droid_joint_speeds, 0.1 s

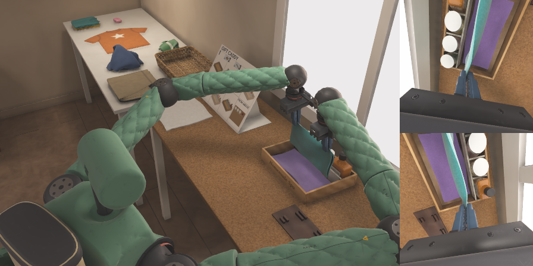R joints 111 49 -95 99 96 -97 -15, 811 -291 196, 15 -8 -99, 88 -44 16, 4. L joints 104 11 -87 73 95 -92 -54, 893 -123 194, 14 -7 -99, -89 44 -16, 4. Torso joints 487. Base. Camera -282 -662 1057, 60 54 -59, 65 -76 -4

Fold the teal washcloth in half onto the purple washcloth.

[-0.03, -0.03, 0.00, -0.13, -0.09, 0.02, -0.10, 1.00, -0.02, -0.09, 0.00, -0.17, -0.10, 0.07, -0.09, 1.00, 0.002, 0.000, 0.000, 0.00]
